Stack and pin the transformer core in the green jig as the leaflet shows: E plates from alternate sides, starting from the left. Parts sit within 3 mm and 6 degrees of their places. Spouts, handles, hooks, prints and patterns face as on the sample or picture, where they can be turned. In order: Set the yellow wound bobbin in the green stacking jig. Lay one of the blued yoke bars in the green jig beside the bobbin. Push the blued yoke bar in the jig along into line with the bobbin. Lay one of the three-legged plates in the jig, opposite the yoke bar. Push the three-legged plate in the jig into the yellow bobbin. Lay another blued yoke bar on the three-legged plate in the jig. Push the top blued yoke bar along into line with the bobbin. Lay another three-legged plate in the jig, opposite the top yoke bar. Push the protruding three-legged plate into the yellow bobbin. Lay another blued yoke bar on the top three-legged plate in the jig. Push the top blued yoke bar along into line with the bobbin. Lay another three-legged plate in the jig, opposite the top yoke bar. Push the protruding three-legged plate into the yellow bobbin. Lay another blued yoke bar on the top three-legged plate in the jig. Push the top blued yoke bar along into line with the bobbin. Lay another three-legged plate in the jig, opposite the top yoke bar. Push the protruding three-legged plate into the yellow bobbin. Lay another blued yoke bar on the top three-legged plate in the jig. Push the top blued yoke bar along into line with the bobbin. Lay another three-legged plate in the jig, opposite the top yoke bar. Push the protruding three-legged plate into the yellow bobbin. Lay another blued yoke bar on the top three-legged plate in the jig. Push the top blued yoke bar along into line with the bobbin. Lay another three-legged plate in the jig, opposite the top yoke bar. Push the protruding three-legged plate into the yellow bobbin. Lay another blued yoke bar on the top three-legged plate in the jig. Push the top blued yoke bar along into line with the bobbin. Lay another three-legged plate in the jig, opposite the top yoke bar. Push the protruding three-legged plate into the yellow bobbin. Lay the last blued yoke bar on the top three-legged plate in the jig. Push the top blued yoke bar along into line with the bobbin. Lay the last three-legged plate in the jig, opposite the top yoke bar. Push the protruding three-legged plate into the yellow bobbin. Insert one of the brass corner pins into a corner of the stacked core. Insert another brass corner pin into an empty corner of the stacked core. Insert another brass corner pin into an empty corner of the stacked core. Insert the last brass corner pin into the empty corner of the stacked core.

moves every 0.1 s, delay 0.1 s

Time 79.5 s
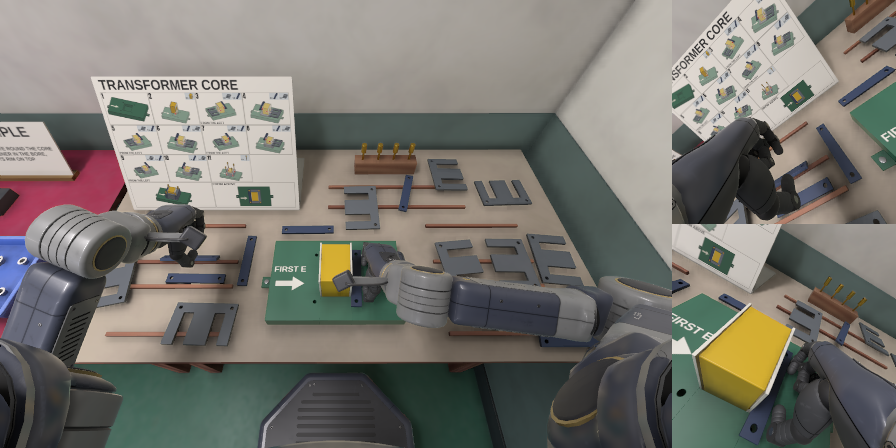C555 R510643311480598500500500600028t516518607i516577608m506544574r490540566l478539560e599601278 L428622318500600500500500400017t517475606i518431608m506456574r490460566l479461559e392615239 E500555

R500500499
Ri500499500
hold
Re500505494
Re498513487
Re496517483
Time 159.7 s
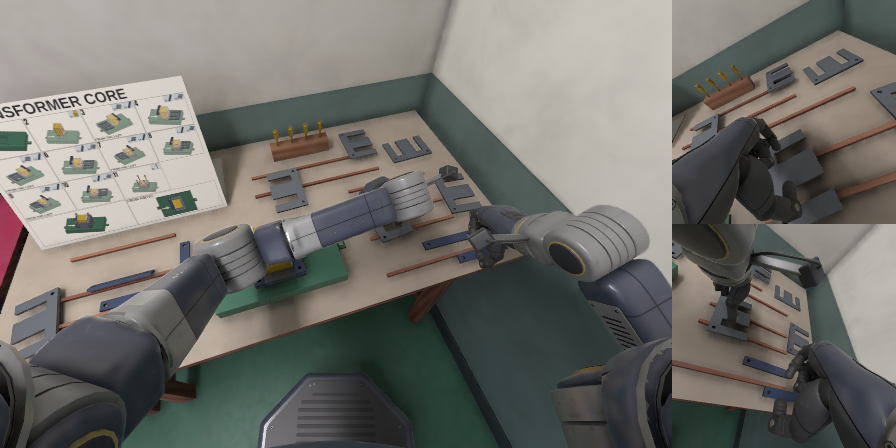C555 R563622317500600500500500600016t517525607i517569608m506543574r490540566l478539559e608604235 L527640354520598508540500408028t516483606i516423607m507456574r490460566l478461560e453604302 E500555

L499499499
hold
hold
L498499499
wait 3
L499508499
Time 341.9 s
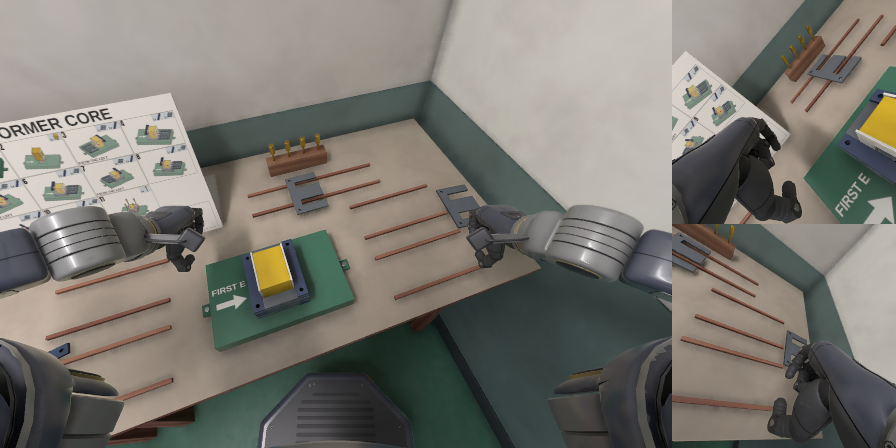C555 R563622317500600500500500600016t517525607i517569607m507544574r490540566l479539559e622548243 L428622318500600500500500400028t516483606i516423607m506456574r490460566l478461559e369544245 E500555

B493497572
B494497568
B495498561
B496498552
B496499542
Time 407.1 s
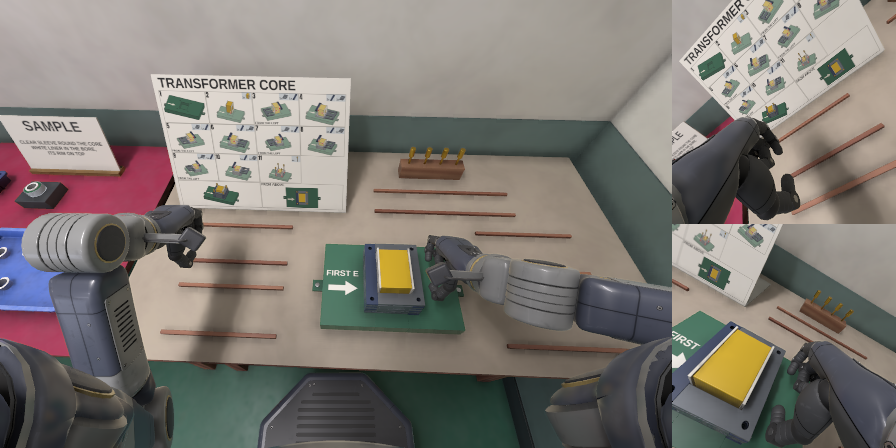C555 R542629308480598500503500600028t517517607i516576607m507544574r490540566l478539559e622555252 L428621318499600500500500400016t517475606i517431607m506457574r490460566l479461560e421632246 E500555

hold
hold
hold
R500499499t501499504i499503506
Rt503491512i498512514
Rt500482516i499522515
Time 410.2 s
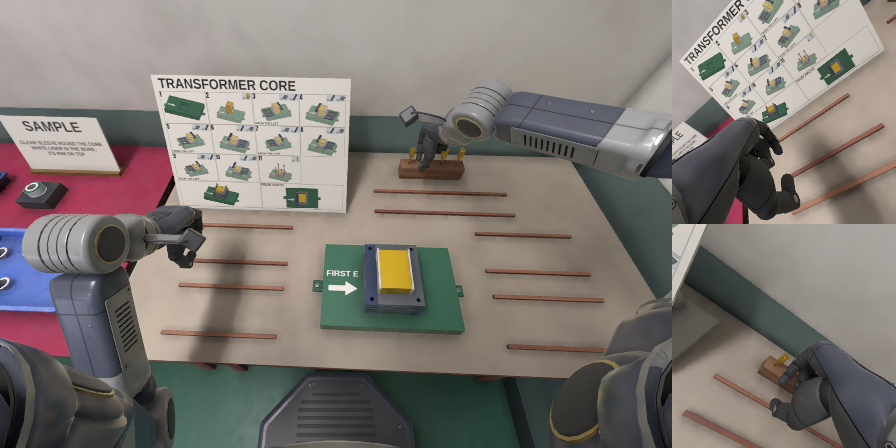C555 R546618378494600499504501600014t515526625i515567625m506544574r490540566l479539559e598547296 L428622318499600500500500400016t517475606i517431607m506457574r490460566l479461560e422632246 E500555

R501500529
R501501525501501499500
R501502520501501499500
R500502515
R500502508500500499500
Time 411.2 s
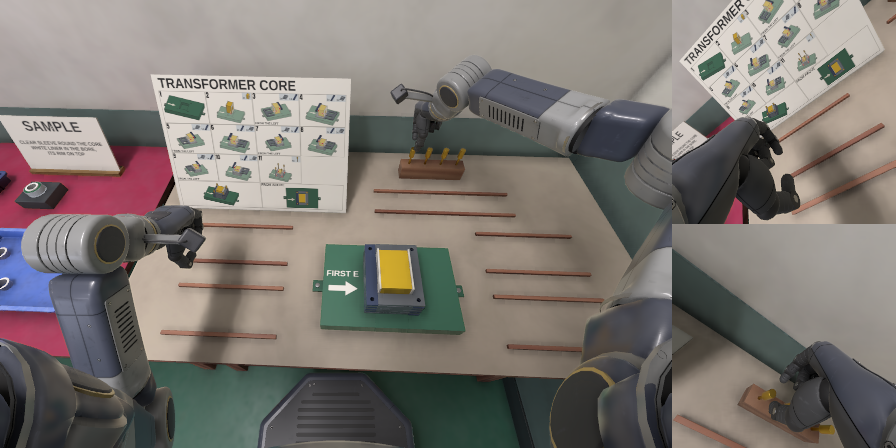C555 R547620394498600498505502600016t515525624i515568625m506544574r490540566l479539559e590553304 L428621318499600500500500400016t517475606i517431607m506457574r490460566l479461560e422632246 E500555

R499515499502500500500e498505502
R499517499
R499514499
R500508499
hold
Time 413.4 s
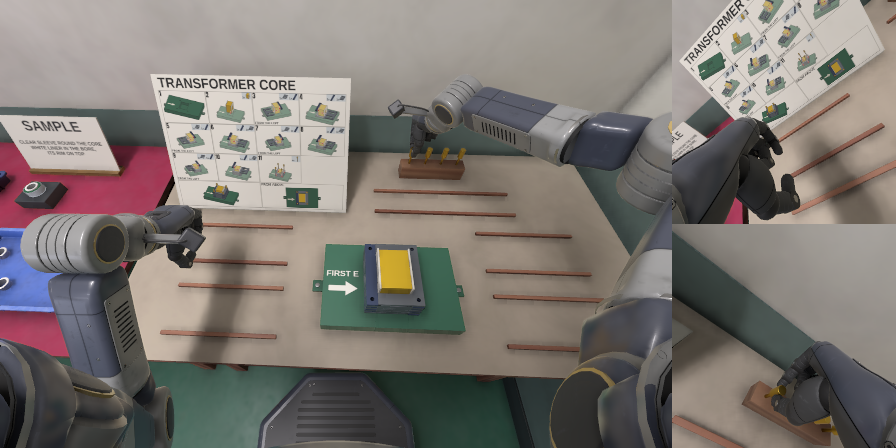C555 R546627394498600500505500600002t515534624i516558625m506544569r490540561l479540555e590555304 L428621317499600500500500400016t517475606i517431607m506457574r490460566l479461560e421632246 E500555

R500498499m500500497r500500497l500500498
R500496499
R500494499t502514496m500500497r500501498l500501498
R500491499
R500488499m500500497r500501498
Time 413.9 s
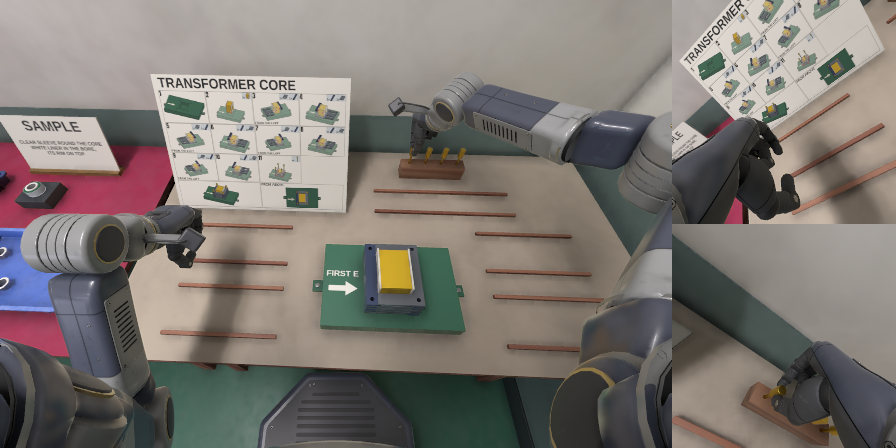C555 R546625394498600500505500600002t515534624i516558625m506544565r490541558l479540552e590555304 L428621317499600500500500400016t517475606i517431607m506457574r490460566l479461560e421632246 E500555

R500486499
R500485498t502514495m500501498r499501499l500501499
R500484499
R500484499
R500485499r500502499e498490500
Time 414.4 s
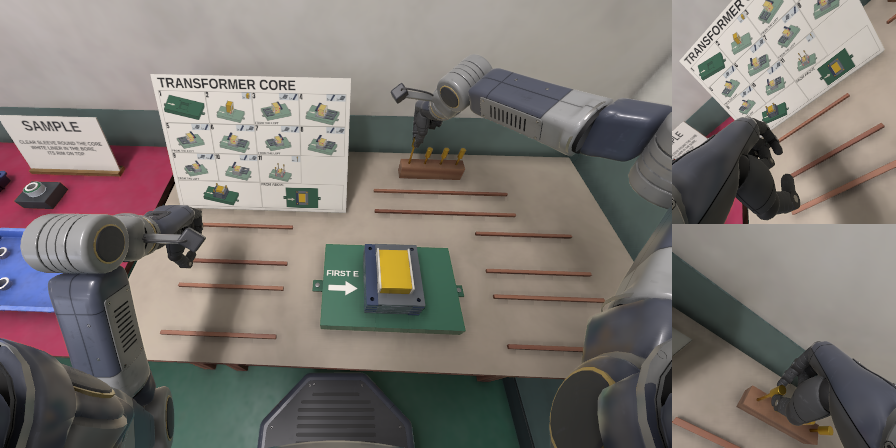C555 R546617394498600500505500600002t515534624i516558626m507545563r490542556l478542551e591551303 L428621318499600500500500400016t517475606i517431607m506457574r490460566l479461560e421632246 E500555

R500489499e498494501
R500494499e499497500
Re499501501
hold
hold
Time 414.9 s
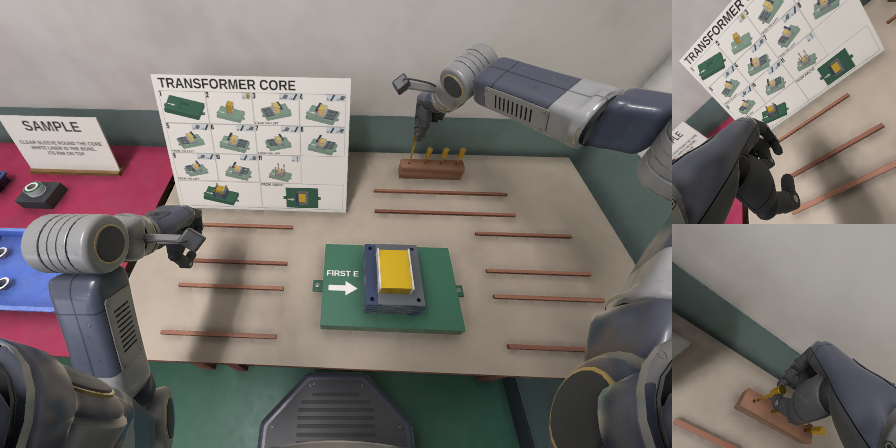C555 R546615394498600500505500600002t515534624i516558626m507545563r490543556l478542551e590549303 L428621318499600500500500400016t517475606i517431607m506457574r490460566l479461560e421632246 E500555

R495494489500501500500
R490489477500502500500
R484487464500503500500e507479490
R480488455500504500500
R479490451500505499500e507486490
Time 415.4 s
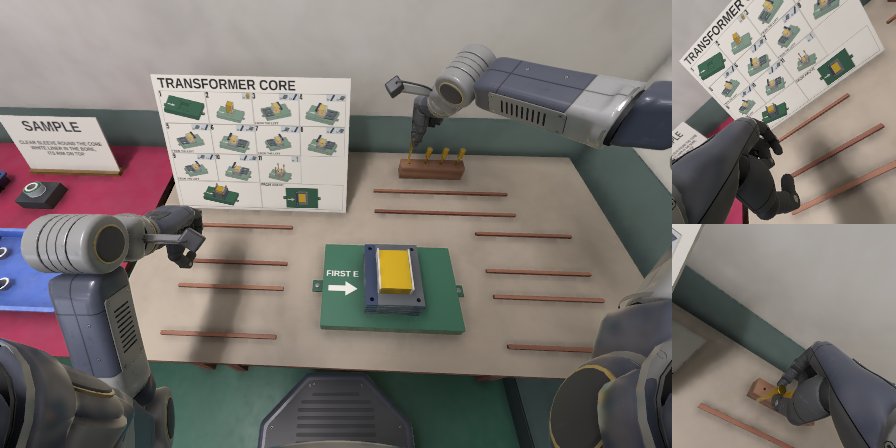C555 R540610380498600500509500600002t515534624i516558626m507545563r490543556l478542551e594541298 L428621317499600500500500400016t517475606i517431607m506457574r490460566l479461560e422632246 E500555

R478491450500506500500e508498493
R477492449500505500500e508508496
R477493449500505500500
R477494449500505500500
R476494449500505500500e491500507
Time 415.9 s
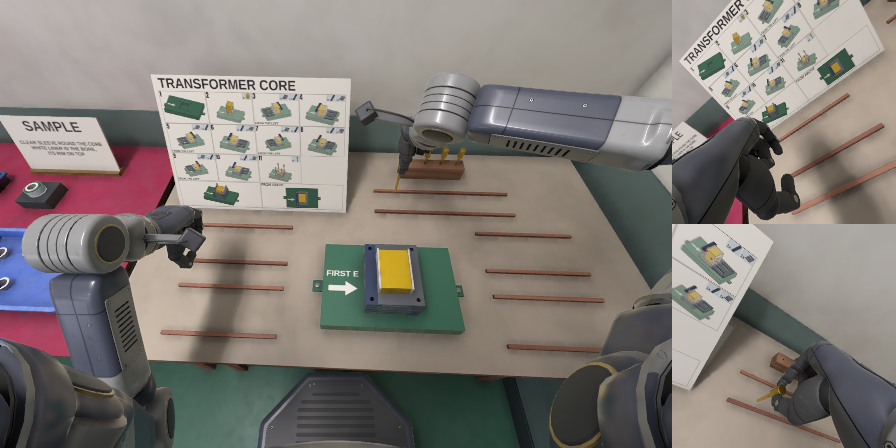C555 R528606353498600502519498598002t515534624i516558626m507545563r490543556l478542551e596541296 L428621318499600500500500400016t517475606i517431607m506457574r490460566l479461560e421632246 E500555

R476495449499505499500e488506512
R477497449499505500500e483503514
R479498452499505500500e478497515
R481499457499505500500e475496516
R485502466e475493512
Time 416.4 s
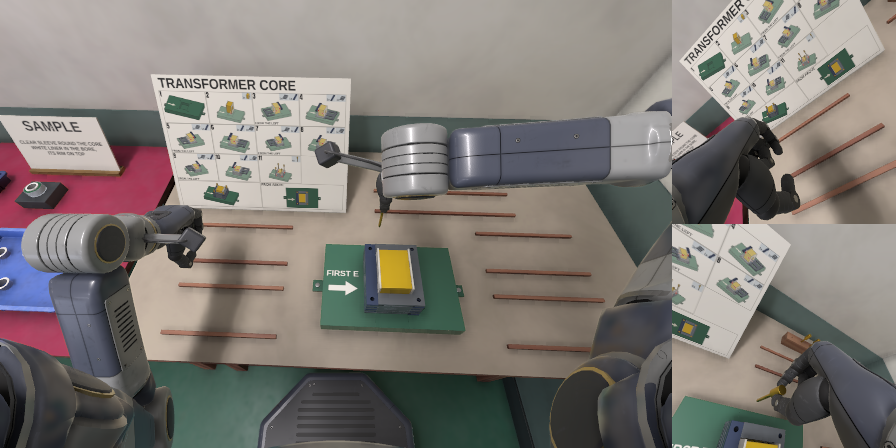C555 R517605328499600502528498596002t515535624i516558626m507545563r490543556l478542551e587541303 L428622318499600500500500400016t517475606i517431607m506457574r490460566l479461560e422632246 E500555

R489505476500502499500e480494510
R495503487e488498506
R498501495
R500500499499500500500
hold
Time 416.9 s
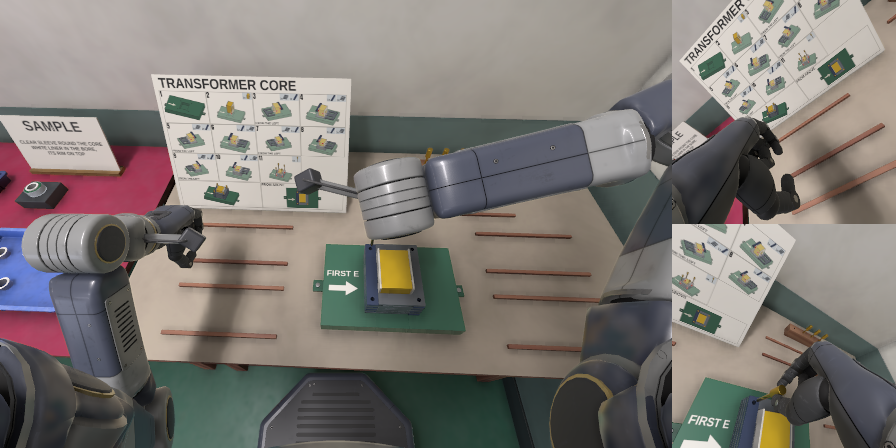C555 R514606322499600502530498595002t515534624i516558626m507545563r490543556l478542551e581539306 L428621318499600500500500400016t517475606i517431607m506457574r490460566l479461560e422632246 E500555

R500500499
R500502499
R500504498
R500505498
R500505499
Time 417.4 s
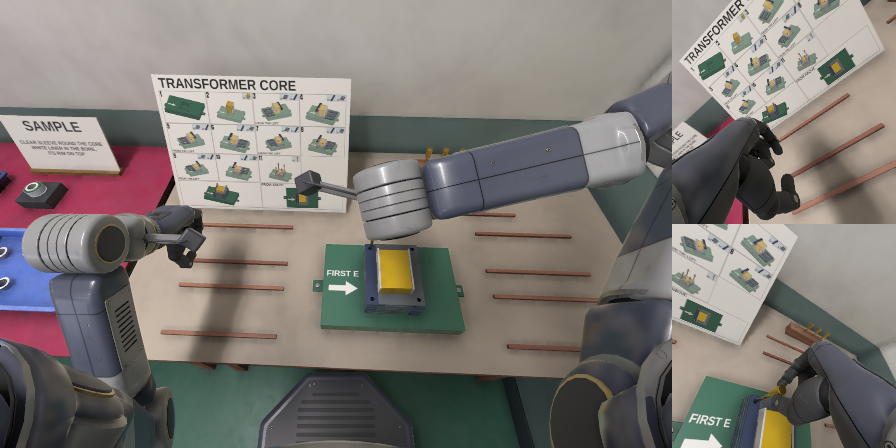C555 R514608321499600502530499595002t515535624i516558626m507545563r490543556l478542551e581540307 L428621318499600500500500400016t517475606i517431607m506457574r490460566l479461560e422632246 E500555

R500505499
R501505499
R501505499
R501505499
R500505499
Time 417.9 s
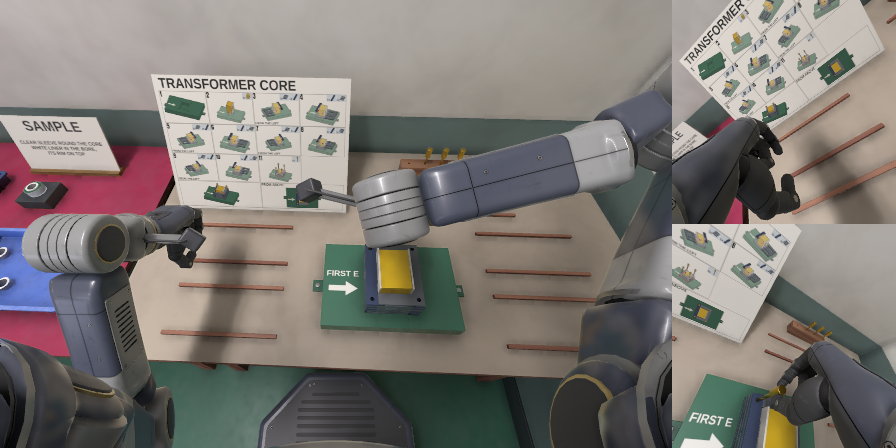C555 R514611321499600502530499595002t515535624i516558626m507545563r490543556l478542551e581542307 L428621318499600500500500400016t517475606i517431607m506457574r490460566l479461560e422632246 E500555

R500505499
R500505499
R500505499
R500505499
R500505499e498500501
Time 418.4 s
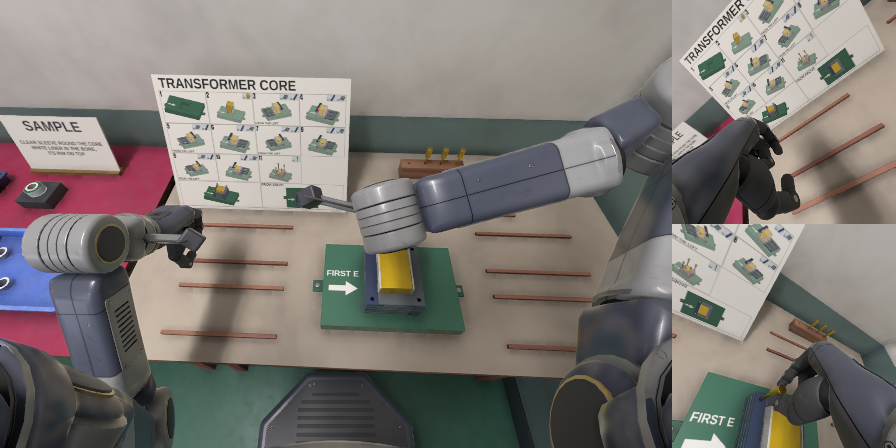C555 R514614321499600502530499595002t515535624i516558626m507545563r490543556l478542551e580544308 L428621318499600500500500400016t517475606i517431607m506457574r490460566l479461560e422632246 E500555

R500505499
R501505499
R501505499
R500505499
R500505499t503514496
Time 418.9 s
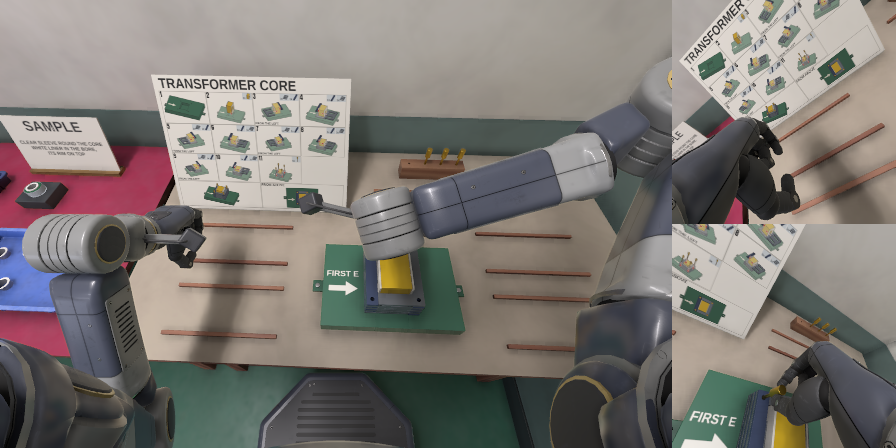C555 R514617321499600502530499595002t515535624i516558626m507545563r490543556l478542551e579545309 L428622318499600500500500400016t517475606i517431607m506457574r490460566l479461560e422632246 E500555

R500505499
R500505499
R500505499
R501505499
R501505499
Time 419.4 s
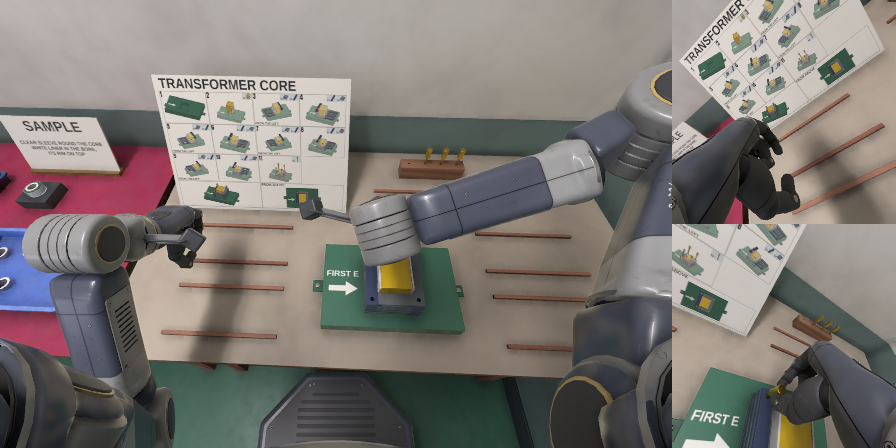C555 R514620321499600502530499595002t516534624i516558626m507545563r490543556l478542551e579547309 L428622318499600500500500400016t517475606i517431607m506457574r490460566l479461560e422632246 E500555

R500505499
R500505499
R500505500
R500505500e498500501
R501505499
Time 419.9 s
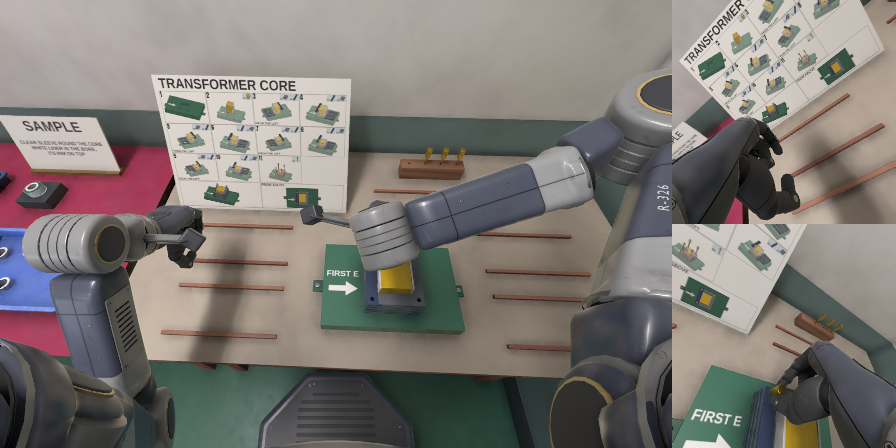C555 R514624322499600502530499595002t516534624i516558626m507545563r490543556l478542551e578549310 L428622318499600500500500400016t517475606i517431607m506457574r490460566l479461560e422632246 E500555

R501503499
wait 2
R500500499t500509497i501490497
R500499499t500502499i500498499
R500498499t500499500i500501500
R500495499t500498500i500502500
R500491499t501497500i500503500
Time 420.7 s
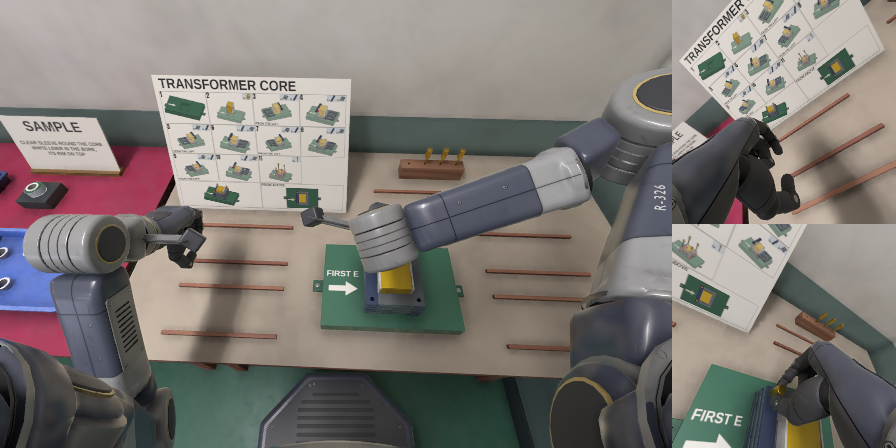C555 R514624321499600502530499595005t516533624i516560626m507545563r490543556l478542551e578549310 L428622318500600500500500400016t517475606i517431607m506457574r490460566l479461560e422632246 E500555

R500488499t500495500i499505500m500500501r500499501l500500501
R501487499t499493500i499508500m500499505r500498504
R501487499t499495500m500499504r500499503l501498505
R500492499m500499507r500499506l500499503
R500497499m500501504l501497504
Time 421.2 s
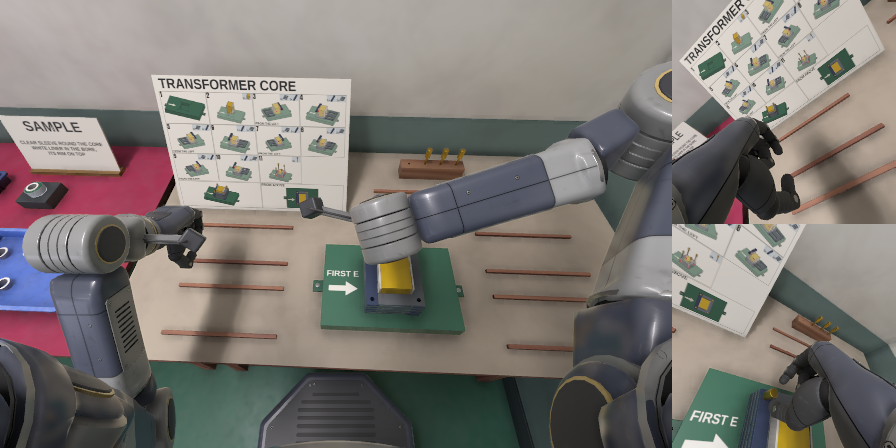C555 R514618322499600502530498595015t516526624i515568626m507544567r490542559l478540554e580546309 L428622318499600500500500400016t517475606i517431607m506457574r490460566l479461560e422632246 E500555

Rm500501504r500500502l501498503
Rm500500502r500500502l501499503
R501499500m500500502r500500502
R506496508e508493494
R511493518m499500502r500500502l500500501
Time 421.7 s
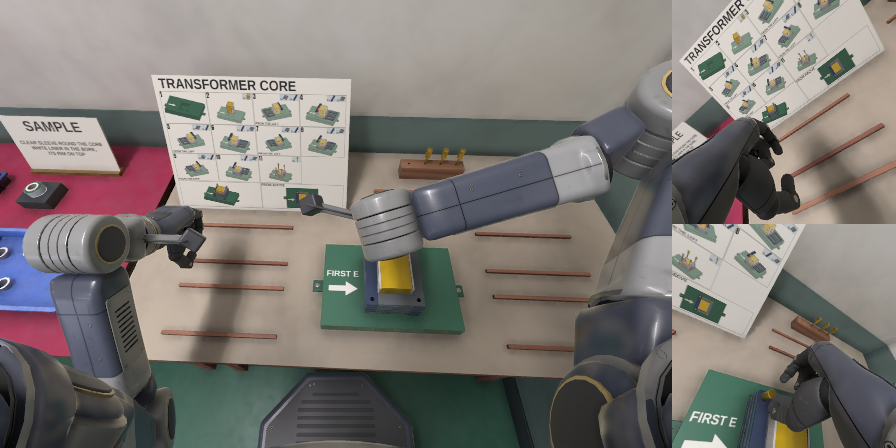C555 R515617323500600502530499595016t515525624i515569626m507544572r490541564l479539558e581544308 L428621318499600500500500400016t517475606i517431607m506457574r490460566l479461560e422632246 E500555

R518493528
R523495536r500499501
R526497541m500499501l500501501e523497484
R527498542500500501500e519498485
R527498542e517501487
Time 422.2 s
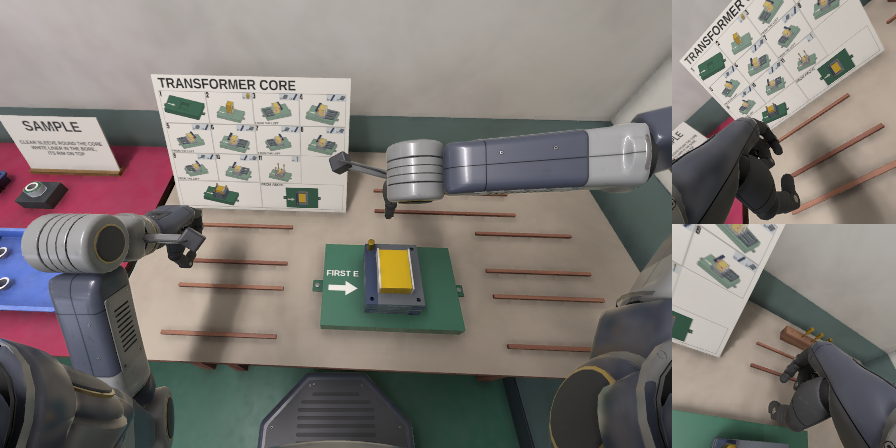C555 R527615343499600501530499595016t515525624i515569626m506543574r490540566l479539560e593542299 L428621318499600500500500400016t517475606i517431607m506457574r490460566l479461560e422632246 E500555

R526499542e512505491
R526500543500500500500e508506495
R526501543e505508498
R527501542e502507500
R526502542e500508502
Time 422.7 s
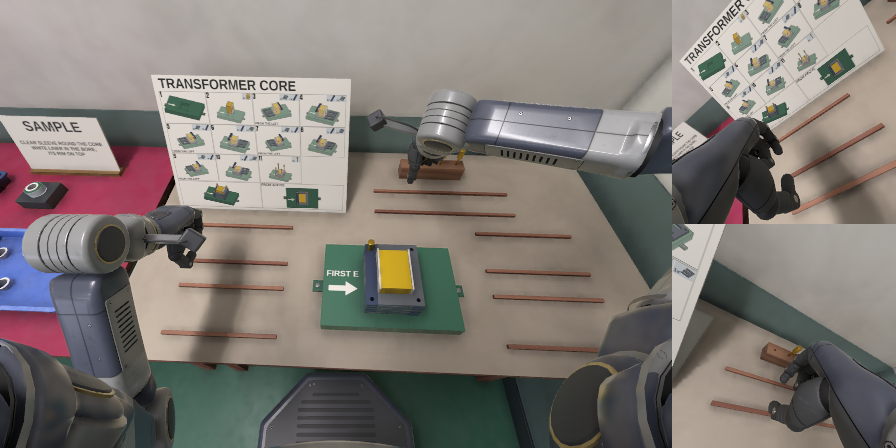C555 R541615367499600500530500595016t515525624i515569626m506543574r490540566l479539560e597545297 L428622318499600500500500400016t517475606i517431607m506457574r490460566l479461560e422632246 E500555

R526502542500500501500e497510505
R525503541e495513507
R523504538e492512509
R520505533
R515506524
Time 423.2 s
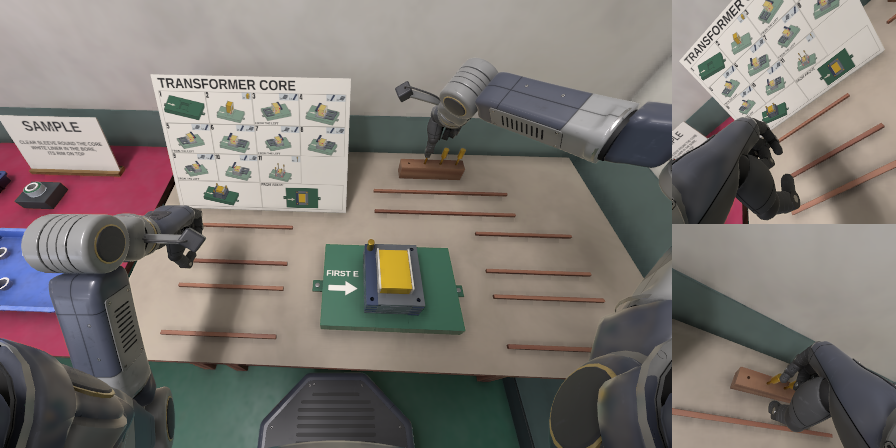C555 R554618388498600499530501595016t515525624i515569626m506543574r490540566l479539560e594551300 L428621318499600500500500400016t517475606i517431607m506457574r490460566l479461560e422632246 E500555

R510506516
R505504508
R501501502
hold
hold
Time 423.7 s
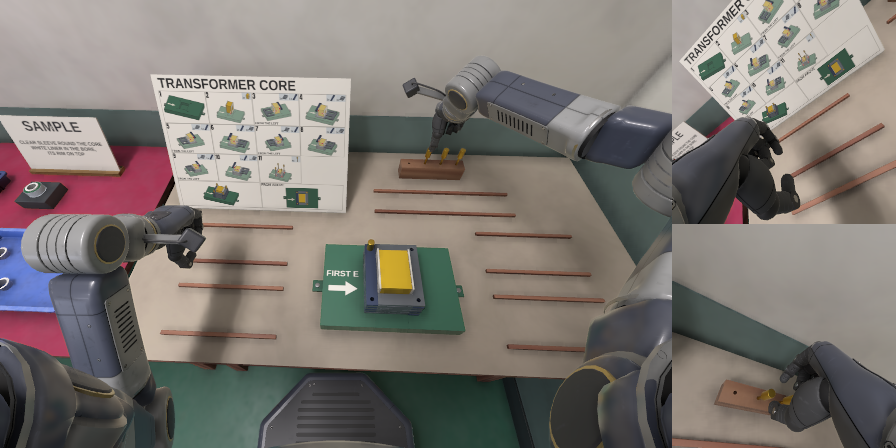C555 R557620393498600500530501595016t515525624i515569626m506543574r490540566l479539560e593554302 L428621318499600500500500400016t517475606i517431607m506457574r490460566l479461560e422632246 E500555

R499507499
R499515500
R499518500
R500515499e497507503
R499508498e498501501
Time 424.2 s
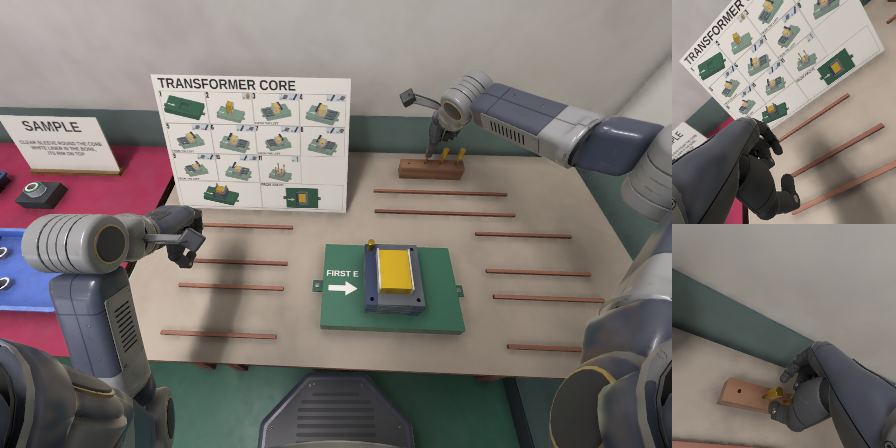C555 R557627393498600500530501595016t515525624i515569626m506543574r490540566l479539560e592558302 L428622317499600500500500400016t517475606i517431607m506457574r490460566l479461560e422632245 E500555

R499501499501500500500
hold
hold
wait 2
Rt499505500i500493500
hold
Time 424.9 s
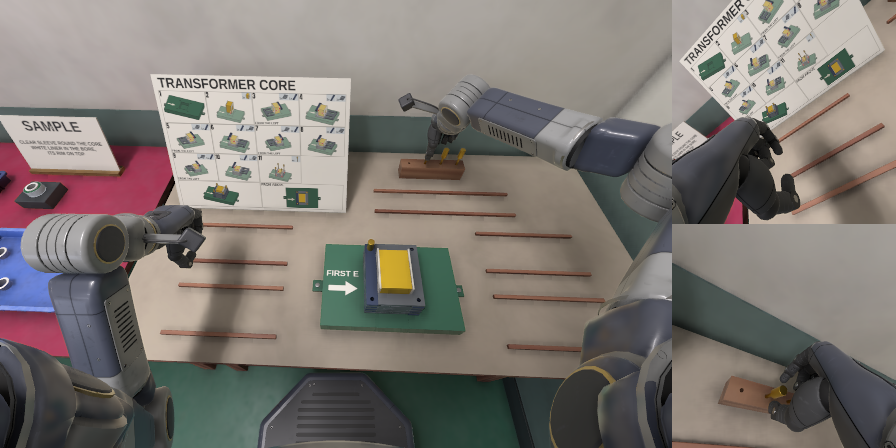C555 R557627393498600501530500595014t515526624i515567626m506543574r490540566l479539560e592557303 L428621318499600500500500400016t517475606i517431607m506457574r490460566l479461560e421632246 E500555

Rt500505500i501493500
Rt500504500i501493500
Rt500504500i501493500
Rt500504500i501493500
Rt500502500i500498499
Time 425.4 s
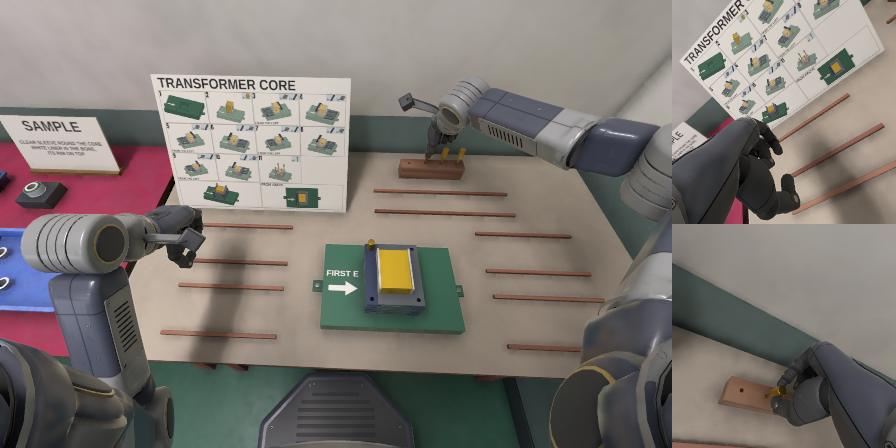C555 R557627394498600501530500595004t515532625i516558627m506543574r490540566l479539560e592557303 L428621318499600500500500400016t517475606i517431607m506457574r490460566l479461560e421632246 E500555

R500500498t500505498i501492497m500500499l500500499
Rt501511497i502487495m500500497r500500497l500500497
Rt501514495i503482493l501500497
Ri503483494m500500497r500500497
Rm500500497r500500497l501501498
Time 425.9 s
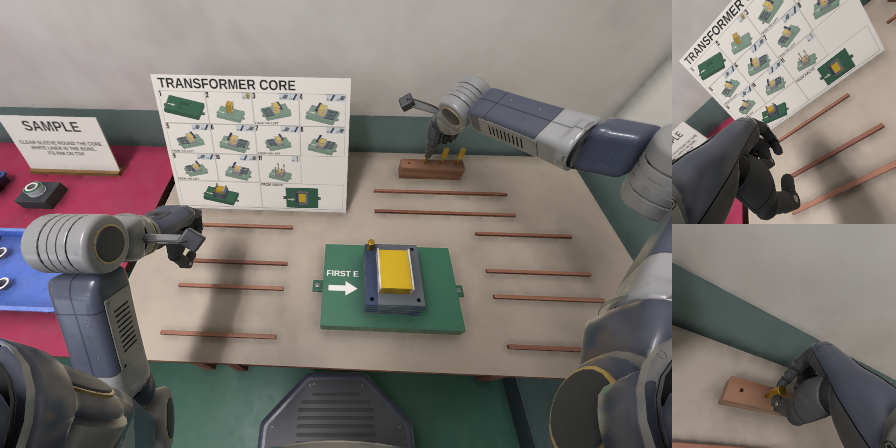C555 R557627393498600501530500595002t515534624i516557626m506543571r490540563l479539557e592557302 L428621317499600500500500400016t517475606i517431607m506457574r490460566l479461560e421632246 E500555

Rm500500497l501500498
Rm500500497r500500497l500500498
R500498499m500500497r500500497l500500498
R500496499
R500493499m500500497r500501498l500501498
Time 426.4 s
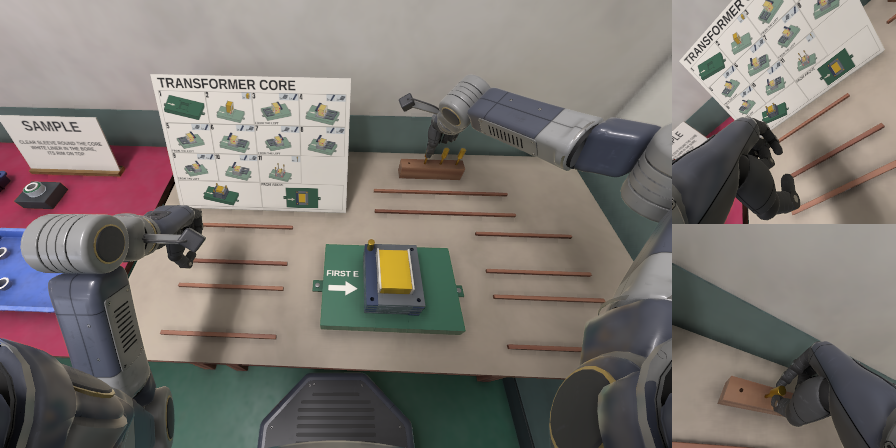C555 R557627393498600501530500595002t515534624i517557626m506544567r490540559l479540554e592557302 L428621317499600500500500400016t517475606i517431607m506457574r490460566l479461560e421632246 E500555

R500491498
R500488498
R499486499t502514496m500501498r499501498l500501498
R499485499
R500484499
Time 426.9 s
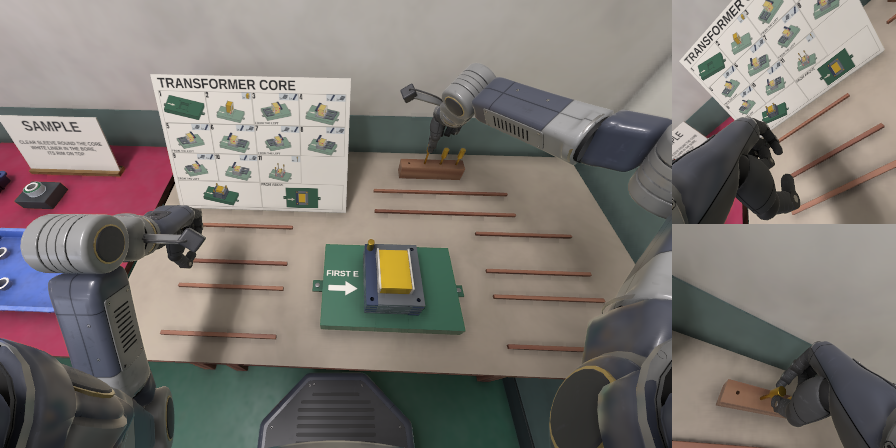C555 R557621393498600501530500595003t515533624i517556626m506544563r490541556l478542551e593555302 L428621317499600500500500400016t517475606i517431607m506457574r490460566l479461560e421632246 E500555

R500483499i502485494r500502499
R500485499
R500489498
hold
R500498499
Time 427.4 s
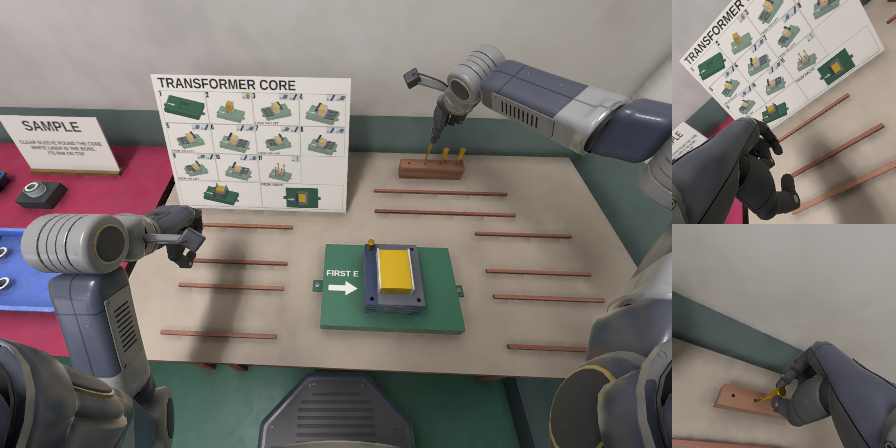C555 R557614393498600501530500595003t515533624i517556626m506545563r490543555l478542551e593552301 L428621318499600500500500400016t517475606i517431607m506457574r490460566l479461560e421632246 E500555

hold
hold
R497494489500499500500e504493496
R493489478500498500500e509487491
R490487465500497500500e515486485
R487488456500495500500e517487482
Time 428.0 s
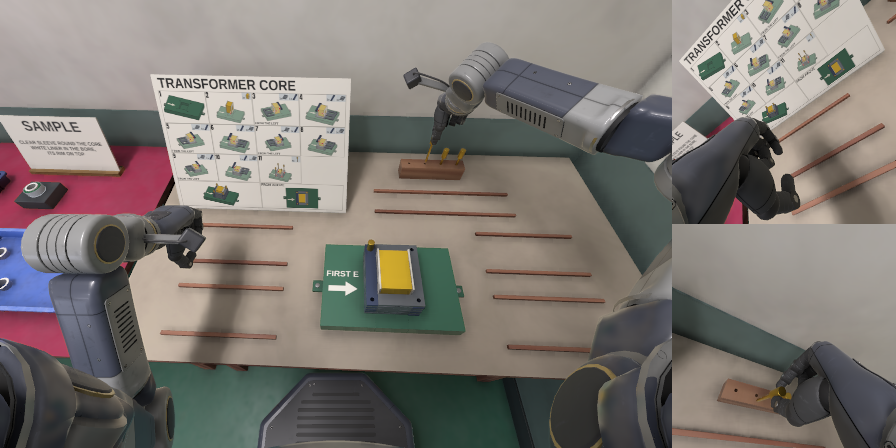C555 R555612387498600501528500596003t515533624i517556626m506545563r490543555l478542551e597548297 L428621317499600500500500400016t517475606i517431607m506457574r490460566l479461560e422632246 E500555

R486489452500495500500e517486480
R485491450499495500500t503515495e516493481
R484493449499495500500e517505482
R484493449499494500500e516515484
R485493449499494500500e513511485
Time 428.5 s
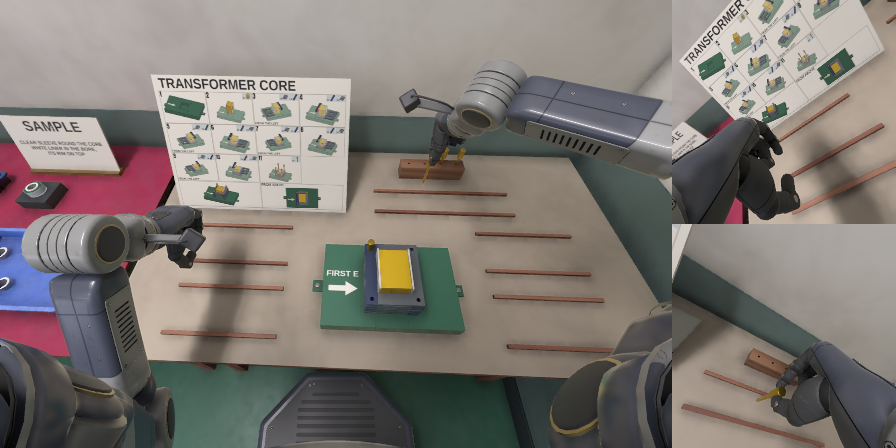C555 R547607361498600500519500598003t515533624i517556626m506545563r490543555l478542551e607547286 L428621318499600500500500400016t517475606i517431607m506457574r490460566l479461560e422632246 E500555

R485494449499495499500e511501486
R484495448500495499500e507505490
R484496449500495500500e508512491
R486498454499495500500
R487499459499495500500
